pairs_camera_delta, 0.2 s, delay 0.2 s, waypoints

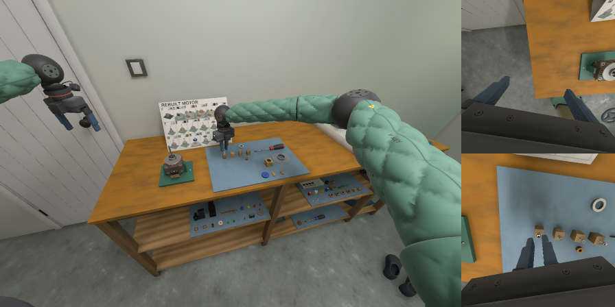R -36 -29 879, -1 78 63, 83 -35 44, 17. L -601 -106 625, 0 78 63, 100 5 -6, 110. Camera 1461, 0 -78 -63

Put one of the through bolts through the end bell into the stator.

R: position x=+0 y=+8 z=+6 rotation rx=-0.2 ry=-0.5 rz=-0.4 | L: position x=+1 y=-1 z=+0 rotation rx=+0.0 ry=+0.0 rz=+0.1
